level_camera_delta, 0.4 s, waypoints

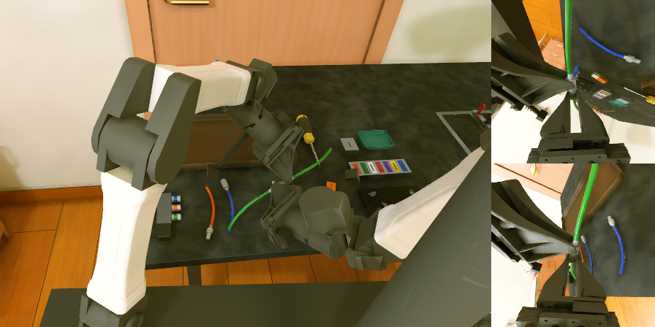R 102 574 486, -59 39 70, 43 89 -13, 13. L 117 561 504, 73 66 -15, -23 46 86, 12. Camera 701, 4 72 69, 100 -6 0

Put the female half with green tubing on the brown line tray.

R501500501501501500495 L498501499499500501495
